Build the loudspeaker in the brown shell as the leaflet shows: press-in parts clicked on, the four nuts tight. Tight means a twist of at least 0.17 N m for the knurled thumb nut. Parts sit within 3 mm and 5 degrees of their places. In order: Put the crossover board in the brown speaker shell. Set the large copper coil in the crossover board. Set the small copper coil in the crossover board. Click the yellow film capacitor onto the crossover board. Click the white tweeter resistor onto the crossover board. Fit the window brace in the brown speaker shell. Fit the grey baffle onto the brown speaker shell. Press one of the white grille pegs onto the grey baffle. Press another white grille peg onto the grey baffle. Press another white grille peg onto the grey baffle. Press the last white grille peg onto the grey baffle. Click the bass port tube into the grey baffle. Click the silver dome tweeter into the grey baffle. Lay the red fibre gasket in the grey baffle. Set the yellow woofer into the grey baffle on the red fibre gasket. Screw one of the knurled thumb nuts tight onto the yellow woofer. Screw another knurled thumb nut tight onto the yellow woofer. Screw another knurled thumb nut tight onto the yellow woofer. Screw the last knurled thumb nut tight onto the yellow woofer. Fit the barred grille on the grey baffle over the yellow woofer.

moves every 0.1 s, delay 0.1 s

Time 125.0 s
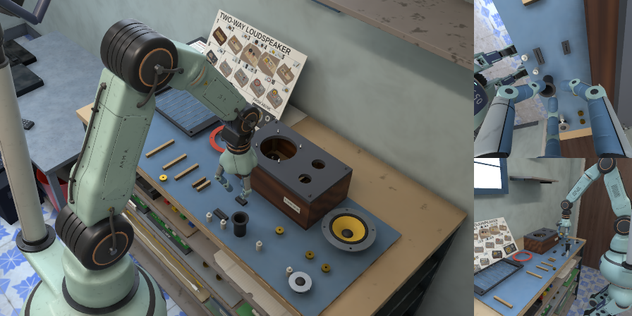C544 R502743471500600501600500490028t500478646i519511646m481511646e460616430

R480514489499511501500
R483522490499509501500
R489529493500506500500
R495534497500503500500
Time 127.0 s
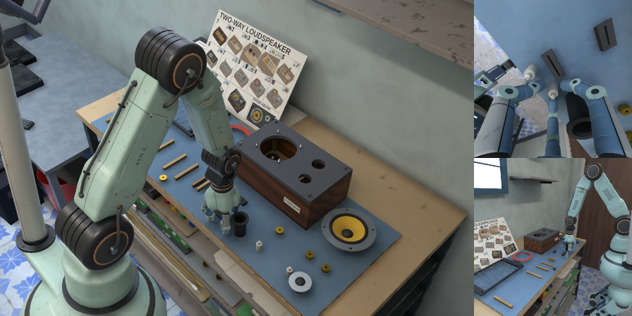C544 R493771465500600500595500470028t500478646i519511646m481511647e472627443

Rt500505500i496498500m504498500
hold
Rt500505500i496498500m504498500
Rt500505500i496498500m504497500
Rt500505500i496498500m504497500
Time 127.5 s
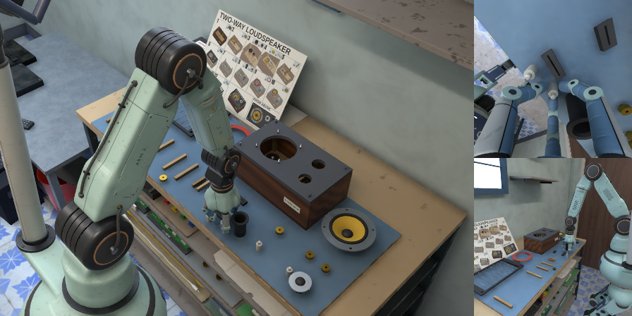C544 R493771465500600500595500470020t500483646i516509647m484509647e472627444

Rt500505500i496497500m505497500
Rt500505500i496497500m505498500
Rt500504498i494497497m506497497
Rt500512493i483491489m517490489
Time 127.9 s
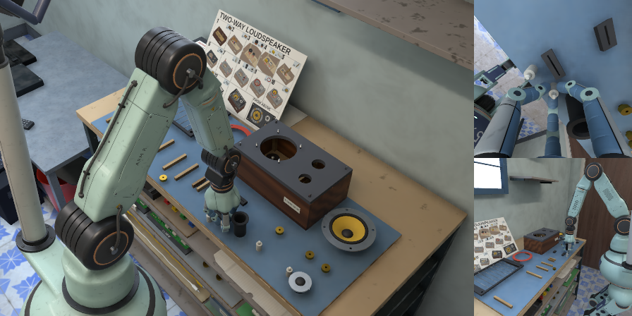C544 R493771465500600500595500470012t500487647i513508647m487507648e472627443

Rt500520487i474485480m526485480
Rt500522486i473484479m528484478
hold
hold
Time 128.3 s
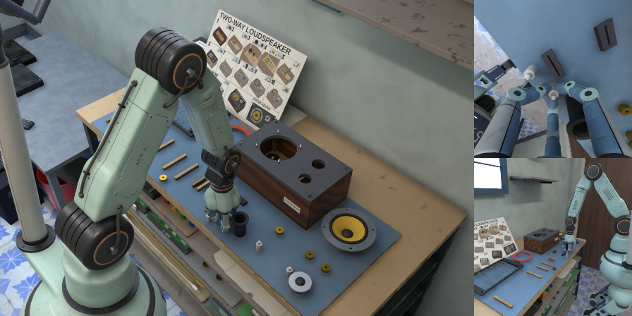C544 R493771465500600500595500470009t500489646i511507646m489506646e472627443

R500486500
R500470500
R500457500
R500451501
